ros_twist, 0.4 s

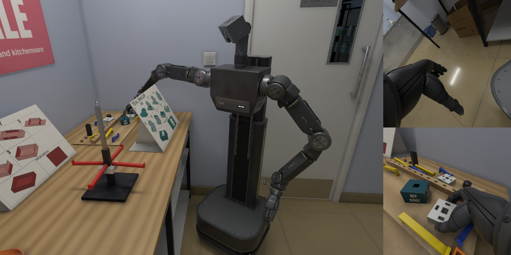R 191 -751 825, 38 37 -85, 69 -72 0, 52, tips 14 9 105, 18 74 105, 5 73 105, -8 34 55, -17 33 50. L 170 268 467, 0 0 -100, -100 0 0, 81, tips 13 10 103, 18 -89 104, 3 -90 105, -11 -90 102, -24 -88 86. Base. Camera 1162 515 1386, -74 -55 -39, -59 80 -2

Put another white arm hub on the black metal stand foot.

right_twist: {linear: {x: 0.003, y: 0.000, z: 0.070}, angular: {x: 0.00, y: 0.00, z: -0.04}}
right_gripper: {position: 0.037}
right_thumb: {thumb_x: 0.000, thumb_y: 0.000, thumb_z: 0.000}
right_index: {index_x: -0.001, index_y: -0.026, index_z: -0.001}
right_middle: {middle_x: -0.006, middle_y: -0.014, middle_z: -0.003}
right_ring: {ring_x: 0.000, ring_y: 0.000, ring_z: 0.000}
right_little: {little_x: 0.000, little_y: 0.000, little_z: 0.000}
left_twist: {linear: {x: 0.000, y: 0.000, z: 0.000}, angular: {x: 0.00, y: 0.00, z: 0.00}}
left_gripper: {position: 0.081}
left_thumb: {thumb_x: 0.000, thumb_y: 0.000, thumb_z: 0.000}
left_index: {index_x: 0.000, index_y: 0.000, index_z: 0.000}
left_middle: {middle_x: 0.000, middle_y: 0.000, middle_z: 0.000}
left_ring: {ring_x: 0.000, ring_y: 0.000, ring_z: 0.000}
left_little: {little_x: 0.000, little_y: 0.000, little_z: 0.000}
cmd_vel: {linear: {x: 0.000, y: 0.000}, angular: {z: 0.000}}
